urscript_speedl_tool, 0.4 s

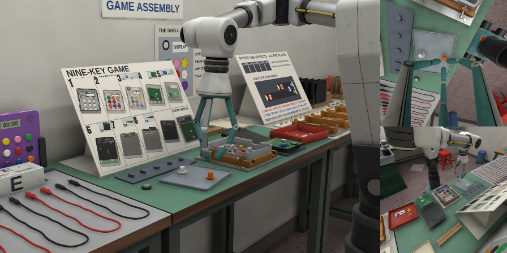R 52 305 1027, -5 100 -6, 63 -1 -77, 19, tips 0 -16 199, 14 8 199, -14 8 200. Camera 1151, 0 22 98, 100 -1 0

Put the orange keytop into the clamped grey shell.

speedl(in_tool([0.000, 0.004, 0.047, 0.00, 0.00, 0.00]), a=5)
rq_move(227)
set_thumb([0.000, 0.000, 0.000])
set_index([0.000, 0.000, 0.000])
set_middle([0.000, 0.000, 0.000])
